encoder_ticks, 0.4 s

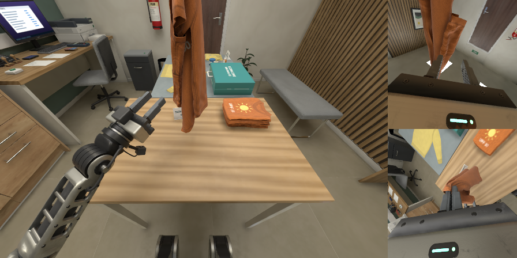R joints 135 0 -85 45 -79 100 88, 506 8 527, 49 9 -86, -53 -76 -38, 3. L joints -4 27 -13 135 -151 17 1, 444 116 244, 82 -52 24, 53 85 0, 45. Torso joints 378. Base. Head 0 46. Camera 121 0 453, 70 0 -72, 0 -100 0
3581,2043,1082,2555,1147,3188,3049,3,2003,2353,1900,3583,327,2239,2054,45,378,0,0,2048,2049,2569

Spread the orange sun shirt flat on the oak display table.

3581,2041,1081,2556,1146,3187,3055,0,2003,2349,1900,3582,324,2238,2053,45,378,0,0,2048,2048,2567
